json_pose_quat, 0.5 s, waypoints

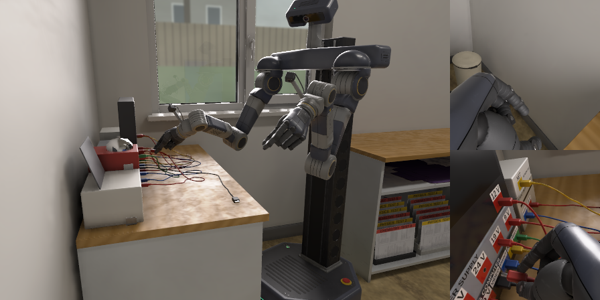R 606 -325 877, 69 -25 -68, -35 -94 0, 1, tips 8 34 125, 16 57 126, 7 44 65, -10 42 58, -22 41 53. L 526 266 995, 56 -47 -68, -65 -76 -1, 18, tips 15 -24 124, 15 -71 125, 6 -43 74, -10 -40 66, -21 -39 60. Base. Camera 1094 873 1175, -56 -80 -23, -82 58 0
{"right": {"position": [0.606, -0.325, 0.877], "rotation": [0.070, 0.901, -0.161, 0.397], "gripper": 0.001, "thumb": [0.008, 0.034, 0.125], "index": [0.016, 0.057, 0.126], "middle": [0.007, 0.044, 0.065], "ring": [-0.010, 0.042, 0.058], "little": [-0.022, 0.041, 0.053]}, "left": {"position": [0.526, 0.266, 0.995], "rotation": [0.134, 0.861, -0.317, 0.374], "gripper": 0.018, "thumb": [0.015, -0.024, 0.124], "index": [0.015, -0.071, 0.125], "middle": [0.006, -0.043, 0.074], "ring": [-0.010, -0.040, 0.066], "little": [-0.021, -0.039, 0.060]}, "base": [0.000, 0.000, 0.000]}

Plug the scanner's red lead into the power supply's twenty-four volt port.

{"right": {"position": [0.555, -0.238, 0.900], "rotation": [0.043, 0.921, -0.108, 0.371], "thumb": [0.010, 0.049, 0.120], "index": [0.018, 0.044, 0.121], "middle": [0.007, 0.045, 0.063], "ring": [-0.010, 0.043, 0.056], "little": [-0.022, 0.042, 0.052]}, "left": {"rotation": [0.134, 0.861, -0.318, 0.374], "gripper": 0.019, "middle": [0.006, -0.044, 0.074], "ring": [-0.010, -0.040, 0.065]}}
